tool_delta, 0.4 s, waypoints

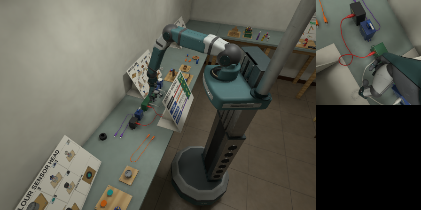R 5 940 1033, 66 74 -9, -75 67 2, 20, tips 17 22 106, 17 72 108, 6 43 74. Base. Camera 1043, 0 70 72, 100 0 0

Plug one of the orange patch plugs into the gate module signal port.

R570525502510455432499t500500501i500500500m500500500 B500500500
